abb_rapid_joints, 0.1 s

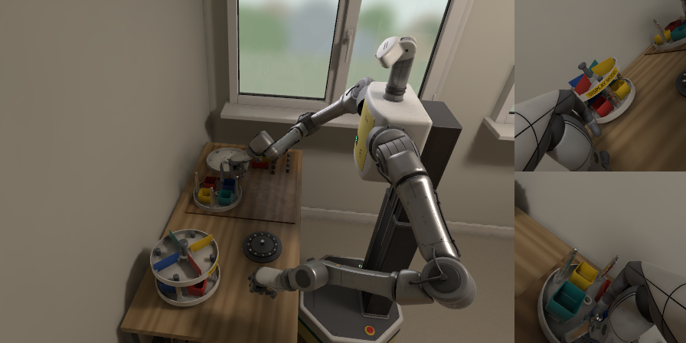R joints 33 35 -56 108 11 -78 68, 626 -130 137, 4 0 -100, 100 1 4, 2, tips 16 36 134, 18 61 135, 7 48 67, -11 47 60. L joints -27 74 -13 121 26 -19 36, 441 477 150, 20 -5 -98, -94 27 -21, 12, tips 16 -31 122, 18 -72 124, 7 -47 80, -11 -43 71. Torso joints 807. Base. Camera 394 1145 1129, 9 -80 -59, -99 -12 2
T_ROB_R: MoveAbsJ [33.2,35.0,-55.8,108.0,11.2,-77.7,67.6], vmax, fine, tool0;
T_ROB_R: g_MoveTo 2.4;
T_ROB_R: Set_thumb [16.2,36.0,133.6];
T_ROB_R: Set_index [17.8,60.7,135.1];
T_ROB_R: Set_middle [6.8,48.4,67.5];
T_ROB_R: Set_ring [-11.1,46.8,60.4];
T_ROB_L: MoveAbsJ [-26.8,73.8,-12.9,120.6,26.4,-19.3,36.2], vmax, fine, tool0;
T_ROB_L: g_MoveTo 12.4;
T_ROB_L: Set_thumb [16.5,-30.9,121.8];
T_ROB_L: Set_index [17.8,-71.8,123.8];
T_ROB_L: Set_middle [6.6,-47.1,80.0];
T_ROB_L: Set_ring [-10.7,-43.4,71.2];
Set_torso [806.9];
Set_base [0.0,0.0,0.0];

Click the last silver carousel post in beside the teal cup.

T_ROB_R: MoveAbsJ [33.4,35.1,-55.6,108.6,11.4,-78.2,67.5], vmax, fine, tool0;
T_ROB_R: g_MoveTo 5.9;
T_ROB_R: Set_thumb [15.7,32.0,133.6];
T_ROB_R: Set_index [17.2,65.8,135.2];
T_ROB_R: Set_middle [6.8,47.9,68.9];
T_ROB_R: Set_ring [-11.1,46.3,61.9];
T_ROB_L: MoveAbsJ [-26.8,73.6,-13.0,120.6,26.3,-19.3,36.2], vmax, fine, tool0;
T_ROB_L: g_MoveTo 11.8;
T_ROB_L: Set_thumb [16.2,-30.1,121.8];
T_ROB_L: Set_index [17.8,-71.5,123.7];
T_ROB_L: Set_middle [6.4,-47.7,79.6];
T_ROB_L: Set_ring [-10.7,-43.2,71.0];
Set_base [-0.1,-0.1,0.0];
